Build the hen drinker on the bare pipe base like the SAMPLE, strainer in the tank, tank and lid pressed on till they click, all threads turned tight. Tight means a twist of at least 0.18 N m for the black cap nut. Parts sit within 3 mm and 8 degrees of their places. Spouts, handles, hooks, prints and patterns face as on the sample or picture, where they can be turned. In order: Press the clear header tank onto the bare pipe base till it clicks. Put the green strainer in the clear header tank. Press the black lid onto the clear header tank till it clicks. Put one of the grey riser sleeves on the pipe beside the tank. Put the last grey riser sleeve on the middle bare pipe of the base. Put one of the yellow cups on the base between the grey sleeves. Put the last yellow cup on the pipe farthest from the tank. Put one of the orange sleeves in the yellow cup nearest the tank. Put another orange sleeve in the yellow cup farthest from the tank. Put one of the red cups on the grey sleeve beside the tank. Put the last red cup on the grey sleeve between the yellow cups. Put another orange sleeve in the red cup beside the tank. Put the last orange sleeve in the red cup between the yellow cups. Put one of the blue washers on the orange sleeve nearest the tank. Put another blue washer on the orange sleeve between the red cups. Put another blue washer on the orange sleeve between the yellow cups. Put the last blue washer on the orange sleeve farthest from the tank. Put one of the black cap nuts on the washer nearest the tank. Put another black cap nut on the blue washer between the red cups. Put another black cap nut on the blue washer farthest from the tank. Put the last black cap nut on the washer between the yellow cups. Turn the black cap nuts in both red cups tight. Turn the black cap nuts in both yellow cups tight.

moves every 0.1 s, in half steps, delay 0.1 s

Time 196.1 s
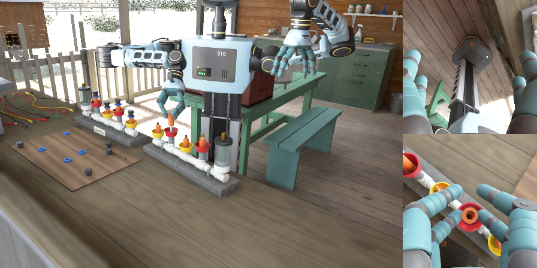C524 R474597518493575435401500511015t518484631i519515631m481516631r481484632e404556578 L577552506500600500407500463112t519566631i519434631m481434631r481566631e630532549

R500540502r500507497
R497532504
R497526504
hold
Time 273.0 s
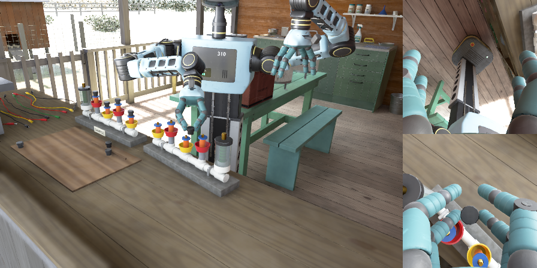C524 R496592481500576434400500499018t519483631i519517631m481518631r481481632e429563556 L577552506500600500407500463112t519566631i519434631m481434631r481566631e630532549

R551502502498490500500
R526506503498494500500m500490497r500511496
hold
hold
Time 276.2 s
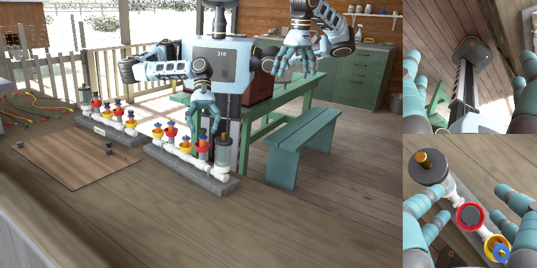C524 R504597488505575434400500493057t519463631i519537631m481536630r481464631e432565555 L577552506500600500407500463112t519566631i519434631m481434631r481566631e630532549

R496490501
R493476503
R478460508500504500500
R452448516500508500500
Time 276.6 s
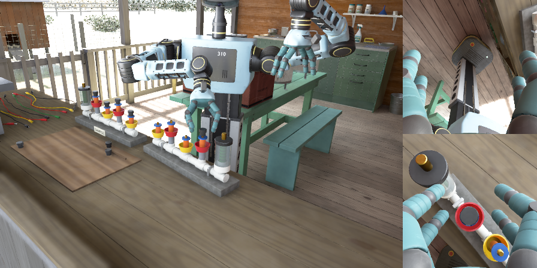C524 R504595488505575434400500493057t519463631i519537631m481537631r481463631e432565555 L577552506500600500407500462112t519566631i519434631m481434631r481566631e630532549

R419450524500512500500
R387464532500518500500
R366484535500522500500
R353502539500526500500
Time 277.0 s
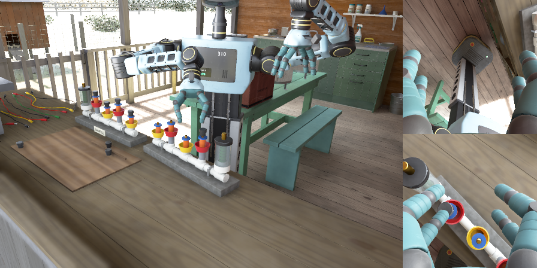C524 R491588491500575434400500500057t519463631i519537631m481537631r481463631e424562559 L577552506500600500407500463112t519566631i519434631m481434631r481566631e630532549

R351514540502526500500
R351520540502526500500
R351522540502526500500
R351524540502528500500
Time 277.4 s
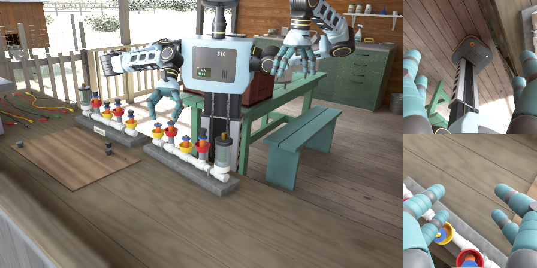C524 R468590496492575435401501513057t519463631i519537631m481537631r481463631e410563571 L577552506500600500407500462112t519566631i519434631m481434631r481566631e630532549

R351524540502528502500
R351524540500528502500
R351524540500526502500
R351522540500526500500
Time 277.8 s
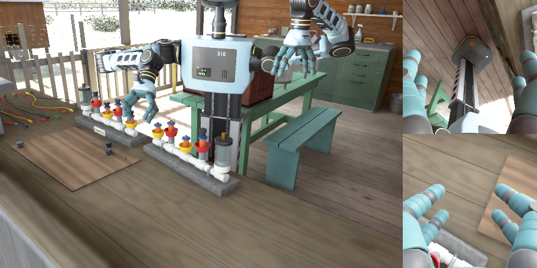C524 R444594502482575437404500528057t519463631i519537631m481537631r481463631e400564587 L577552506500600500407500462112t519566631i519434631m481434631r481566631e630532549

R350522542500526500500
R353522541500526500500
R353522541502526502500
R353522541502528502500
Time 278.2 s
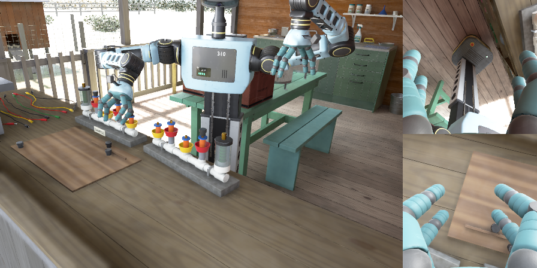C524 R420598508474575440409501541057t519463631i519537631m481537631r481463631e394563604 L577552506500600500407500462112t519566631i519434631m481434631r481566631e630532549

R353522541502528502500
R353522541500528500500
R353522541500526500500
R353522541500526502500
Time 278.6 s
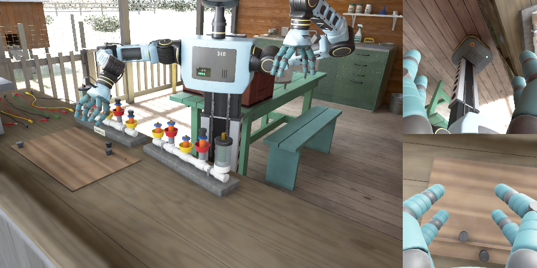C524 R396602513465576445416500554057t519463631i519537631m481537631r481463631e393561616 L577552506500600500407500462112t519566631i519434631m481434631r481566631e630532549

R353522541500526502500
R355522541500526502500
R355520541500526502500
R355520541500526502500
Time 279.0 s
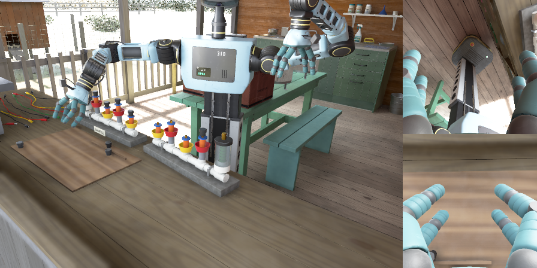C524 R373606519458576450424500565057t519463631i519537631m481537631r481463631e393560623 L577552506500600500407500462112t519566631i519434631m481434631r481566631e630532549

R355520541500526502500
R355522539500526500500
R355522539500526502500
R355526539500526502500
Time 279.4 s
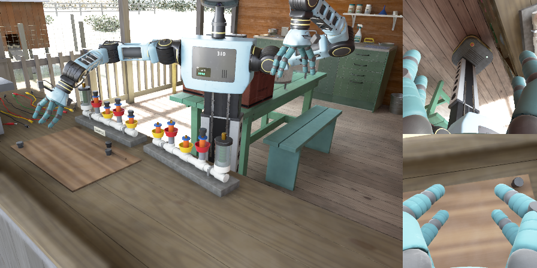C524 R346610526451576458435500576057t519463631i519537631m481537631r481463631e393560623 L577552506500600500407500462112t519566631i519434631m481434631r481566631e630532549

R359534538500526502500e498512461
R364546537500526502500
R381556532500524502500
R407564525500518502500
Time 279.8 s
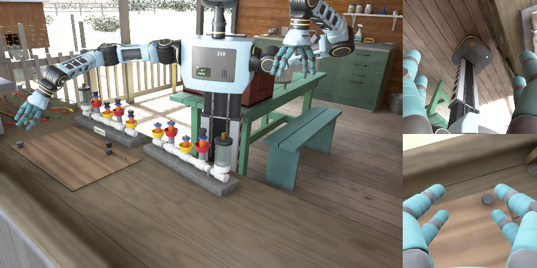C524 R324617532445576465446500584057t519463631i519537631m481537631r481463631e393563616 L577552506500600500407500462112t519566631i519434631m481434631r481566631e630532549

R439564518500514502500
R467554510
R487538505
R498520502
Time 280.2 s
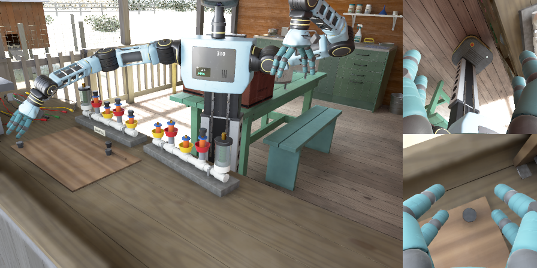C524 R315625534443576468451500587057t519463631i519537631m481537631r481463631e393566611 L577552506500600500407500463112t519566631i519434631m481434631r481566631e630532549

hold
R502502500
hold
hold
hold
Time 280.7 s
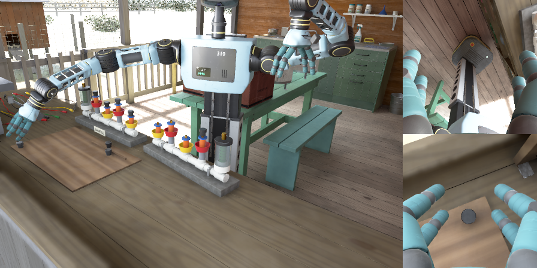C524 R315627534443576468451500587057t519463631i519537631m481537631r481463631e394567610 L577552506500600500407500463112t519566631i519434631m481434631r481566631e630532549

hold
hold
R504496499
hold
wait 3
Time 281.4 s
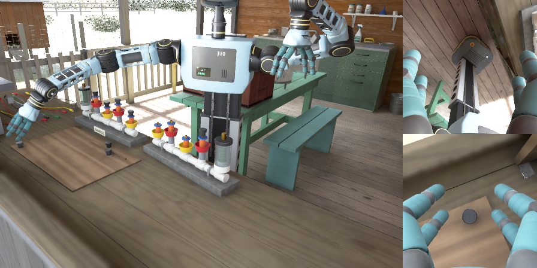C524 R315627534443576468451500587057t519463631i519537631m481537631r481463631e394567609 L577552506500600500407500462112t519566631i519434631m481434631r481566631e630532549

R504520503t500512500i500488500m500488500r500512500
R504538503
R504548503t500512500i500488500m500488500r500512500
R504542501t500511500i500488500m500488500r500512500
R504526503t500504499i500495499m500495499r500505499
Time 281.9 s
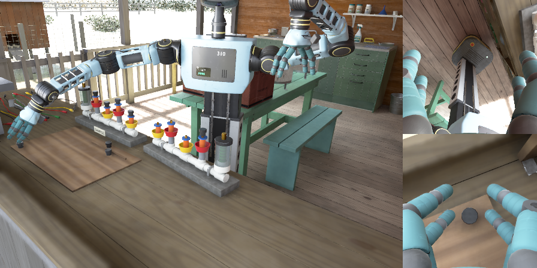C524 R316632534443576468451500587034t519475631i519525631m481526631r481475631e394569608 L577552506500600500407500462112t519566631i519434631m481434631r481566631e630532549

Rt500504500i500496500m500496500r500504500
Rt500503499i500496499m500496499r500504499
Rt500507498i500491497m500490497r500510497
Rt500501500i500499500m500498500r500502500
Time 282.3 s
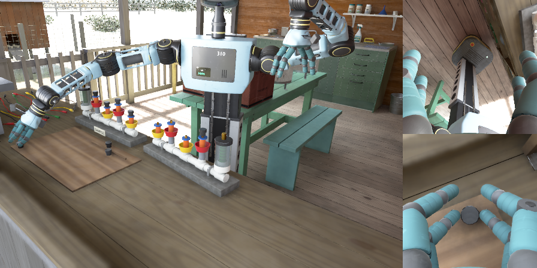C524 R316635534443576468451500587023t519480631i519520631m481520631r481480631e395570607 L577552506500600500407500463112t519566631i519434631m481434631r481566631e630532549

Rt500503499i500495499m500492498r500507498
R502492500t500506498i500491497m500487495r500513496
R502482500t500508497i500488495m500484494r500515494
R502470502i500491496
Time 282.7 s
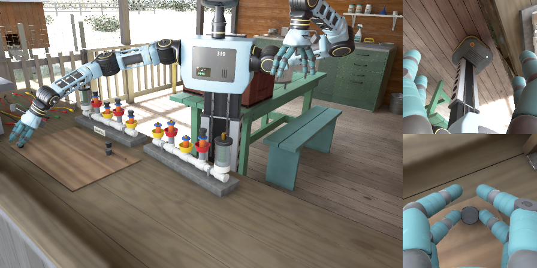C524 R316635534443576468451500587008t519487629i519511628m481518631r481481631e394570608 L577552506500600500407500462112t519566631i519434631m481434631r481566631e630532549

R502460502t500494503i500508504m500499501r500501501
R502462502i500511505r500501501
R502466502
Rr500503500
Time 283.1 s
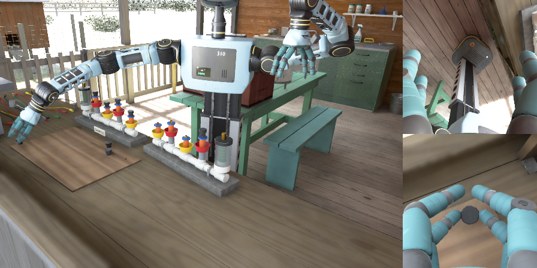C524 R316629534443576468451500587014t519484631i519514630m481519632r481480632e394568609 L577552506500600500407500463112t519566631i519434631m481434631r481566631e630532549

R502488500m500497499
Rm500496499r500504499
Rr500504499
Rm500496499r500505499
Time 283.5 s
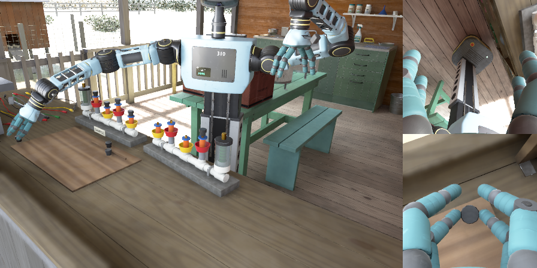C524 R316628534443576468451500587018t519483631i519517631m481519632r481481632e394567610 L577552506500600500407500463112t519566631i519434631m481434631r481566631e630532549

Rm500495499
R504498501
R516496499500498500500m500495498r500505498
R534492495500494500500m500494498r500506498
R561486490500490500500
R587482483500484500500r500506498
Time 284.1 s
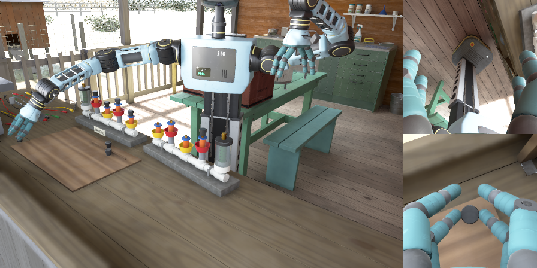C524 R317627533443576468451500587018t519483631i519517631m481519632r481481632e394567611 L577552506500600500407500462112t519566631i519434631m481434631r481566631e630532549

R613478479500480500500m500494498
R630474472500478500500m500493498
R643472471500476500500r500507498
R647472469500474498500
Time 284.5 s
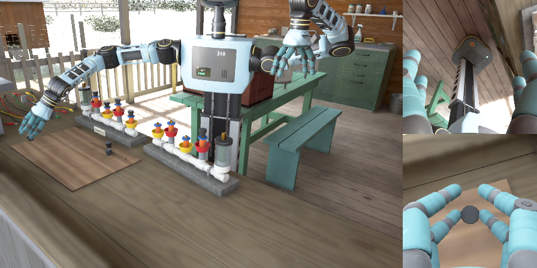C524 R333624530446575463443499582018t519483631i519517631m481519632r481481632e393564619 L577552506500600500407500463112t519566631i519434631m481434631r481566631e630532549

R647472469500474498500r500507497
R647472469500474498500m500492497
R648472468500474498500r500508497
R650472468500474498500
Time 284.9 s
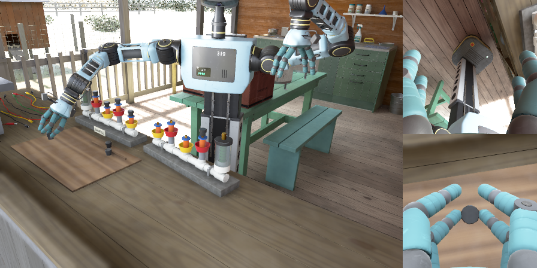C524 R359619524452575455431499572018t519483631i519517631m481519631r481481631e393561624 L577552506500600500407500462112t519566631i519434631m481434631r481566631e630532549

R650472468500472498500m500492497
R649472470500472500500
R647472469500474500500m500491497
R647470469500474500500r500509498e498508463
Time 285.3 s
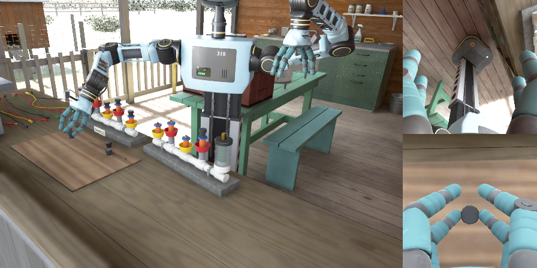C524 R379616520458575449422500563018t519483631i519517631m481519631r481481631e393561623 L577552506500600500407500463112t519566631i519434631m481434631r481566631e630532549

R647472469500474498500e497506454
R648472468500474498500
R647472469500474498500m500490497r500510497
R647470469500474500500
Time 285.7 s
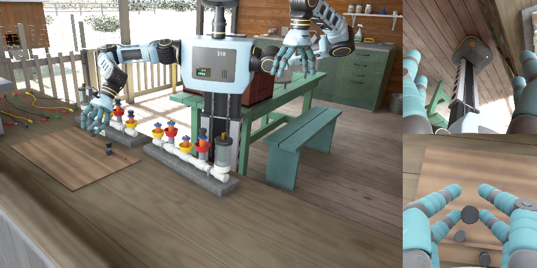C524 R403611515466575444414500552018t519483631i519517631m481519631r481481631e393563617 L577552506500600500407500463112t519566631i519434631m481434631r481566631e630532549

R647470469500474500500
R645472469500474500500
R645472469500474498500
R645472469498474498500m500489497r500511496
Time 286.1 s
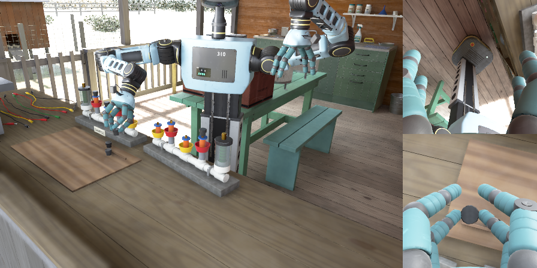C524 R429606509475576440407499538018t519483631i519517631m481518631r481481631e395566600 L577552506500600500407500463112t519566631i519434631m481434631r481566631e630532549

R647470469498472498500
R647472471498474500500
R647472471500474500500
R645472471500474500500e563496395
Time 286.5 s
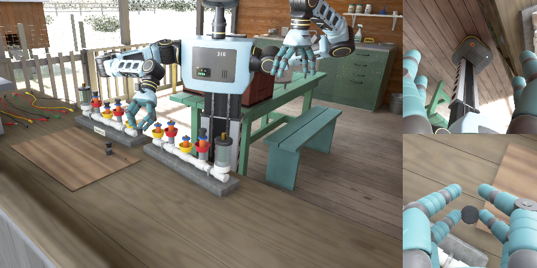C524 R449602504483575437403500526018t519483631i519517631m481519631r481482631e400568588 L577552506500600500407500463112t519566631i519434631m481434631r481566631e630532549

R645476471500474500500m500488497r500511496
R643478471498474500500
R630488476498476498500
R608496480498480498500m500488496r500512496
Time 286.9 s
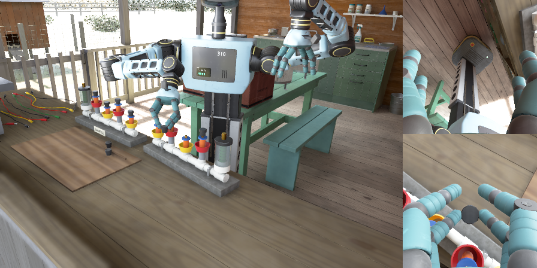C524 R473599499491576435401499512018t519483631i519517631m481519632r481482631e411568571 L577552506500600500407500463112t519566631i519434631m481434631r481566631e630532549

R576506487500484498500m500487496
R549514492m500487495
hold
R510508502
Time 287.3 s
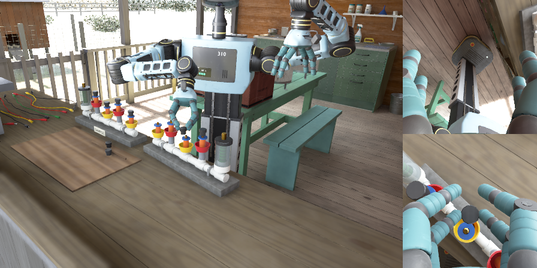C524 R488599496498576435400500503018t519483631i519517631m481519632r481482631e419568563 L577552506500600500407500463112t519566631i519434631m481434631r481566631e630532549

R502502502498498500500m500487495
hold
hold
Rm500486495r500513496
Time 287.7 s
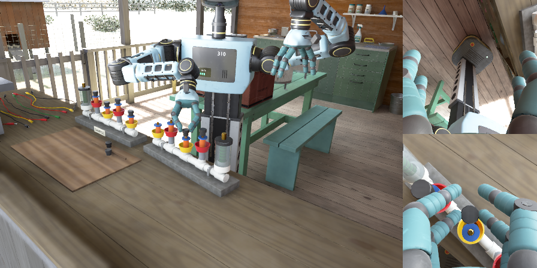C524 R489600496499575434400500502018t519483631i519517631m481518632r481482631e420569563 L577552506500600500407500463112t519566631i519434631m481434631r481566631e630532549

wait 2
R497500504m500486494
R495500505
hold
Rr500514495
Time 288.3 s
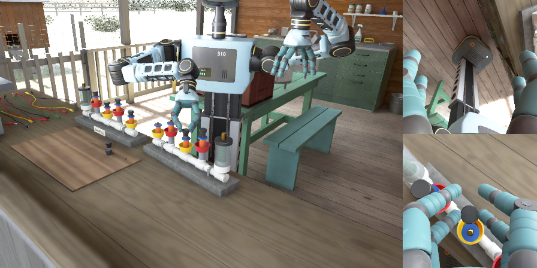C524 R489600496499575434400500502018t519483631i519517631m481518631r481481632e420569563 L577552506500600500407500462112t519566631i519434631m481434631r481566631e630532549

hold
Rr500515495
Rm500486495
hold
R498500508
R499500516r500516494
R501502527
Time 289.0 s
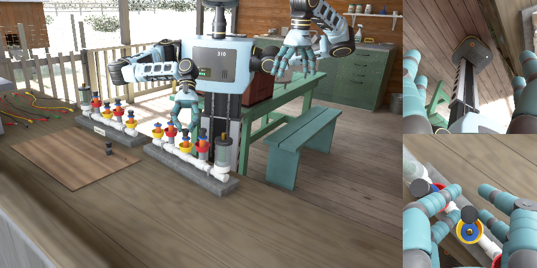C524 R489600497499575434400500502018t519483631i519517631m481518631r481481632e419569563 L577552506500600500407500462112t519566631i519434631m481434631r481566631e630532549

R501504535
R500506537
R499508533r500516494
R499512524r500517494
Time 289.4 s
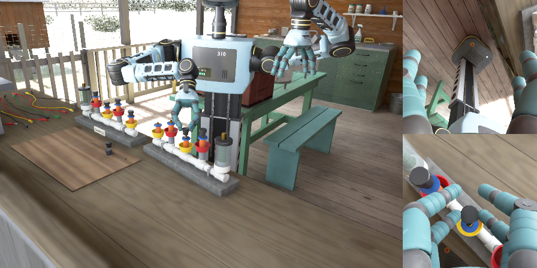C524 R489601501499575434400500502018t519483631i519517631m481518631r481481631e418570564 L577552506500600500407500463112t519566631i519434631m481434631r481566631e630532549

R499516514
R498518508
R499520504m500485495r500517493
R500516502
